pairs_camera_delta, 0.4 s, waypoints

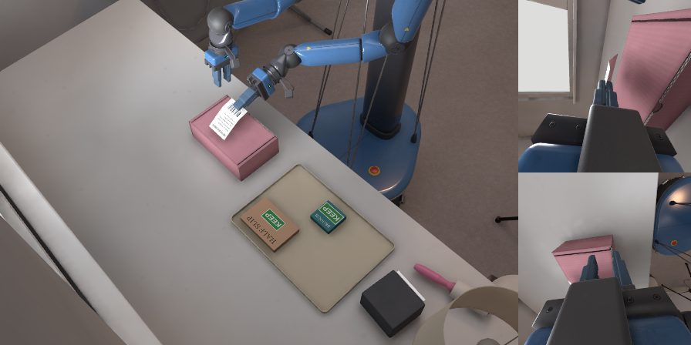R -117 -296 1762, -3 62 78, 75 -50 43, 28. L -61 -204 1693, -71 70 -9, 27 38 88, 0. Base. Camera 1455, -8 -54 -84

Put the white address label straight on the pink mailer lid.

R: position x=+1 y=+2 z=-1 rotation rx=+0.3 ry=-0.1 rz=+0.0 | L: position x=+1 y=+3 z=-1 rotation rx=+0.2 ry=+0.0 rz=+0.1 grip=-1 | base forward=+1 left=+2 turn_left=+0.0
